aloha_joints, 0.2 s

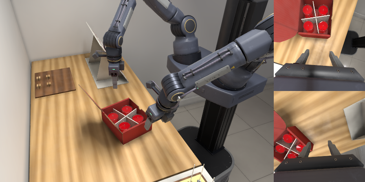R joints 6 45 16 94 -41 53 66, 504 -167 134, 0 0 -100, -52 -85 0, 59. L joints 25 45 29 95 -28 47 -71, 504 172 134, 2 -34 -94, -100 -6 0, 70. Torso joints 580. Base. Camera 895 666 726, -43 -70 -58, -85 52 0
[0.441, 0.782, 0.511, 1.657, -0.495, 0.814, -1.231, 0.63, 0.099, 0.781, 0.279, 1.641, -0.712, 0.917, 1.150, 0.53, 0.580, 0.000, 0.000, 0.000]

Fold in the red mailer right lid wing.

[0.441, 0.782, 0.511, 1.657, -0.495, 0.814, -1.231, 0.63, 0.120, 0.775, 0.309, 1.635, -0.732, 0.915, 1.026, 0.51, 0.580, 0.000, 0.000, -0.001]
